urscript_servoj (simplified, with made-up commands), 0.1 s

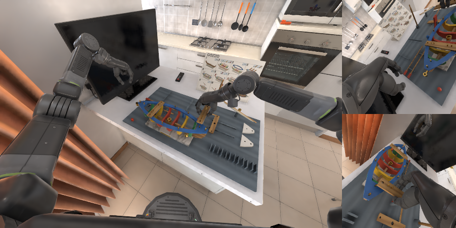R joints 88 51 -88 102 98 -54 -15, 473 -143 1070, 0 0 -100, 45 90 0, 24, tips 15 28 124, 24 67 125, 6 67 126, -10 41 59, -22 41 53. L joints 78 28 -33 43 71 -90 -48, 638 288 1135, 0 0 -100, -59 81 0, 25, tips 15 -27 124, 24 -66 125, 6 -67 125, -10 -41 66, -21 -39 60. Torso joints 392. Base. Head 3 47. Camera 73 4 1483, 68 3 -73, 5 -100 0
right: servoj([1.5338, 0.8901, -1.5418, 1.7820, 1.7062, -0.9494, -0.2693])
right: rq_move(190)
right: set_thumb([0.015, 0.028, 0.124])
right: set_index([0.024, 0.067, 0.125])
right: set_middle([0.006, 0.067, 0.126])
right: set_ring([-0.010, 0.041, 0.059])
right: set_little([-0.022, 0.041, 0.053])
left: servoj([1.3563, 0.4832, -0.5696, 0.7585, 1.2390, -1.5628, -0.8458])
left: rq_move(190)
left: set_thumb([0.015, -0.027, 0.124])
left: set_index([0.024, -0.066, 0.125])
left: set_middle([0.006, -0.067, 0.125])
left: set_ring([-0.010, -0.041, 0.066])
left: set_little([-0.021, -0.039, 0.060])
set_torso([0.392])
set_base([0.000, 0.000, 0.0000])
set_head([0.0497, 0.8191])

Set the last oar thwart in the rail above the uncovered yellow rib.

right: servoj([1.5565, 0.7714, -1.5767, 1.8396, 1.5868, -0.9114, -0.0518])
right: rq_move(229)
right: set_thumb([0.016, 0.035, 0.123])
right: set_index([0.024, 0.065, 0.125])
right: set_middle([0.006, 0.063, 0.125])
left: servoj([1.3495, 0.4842, -0.5690, 0.7609, 1.2395, -1.5586, -0.8474])
set_torso([0.394])
set_head([0.0480, 0.8177])
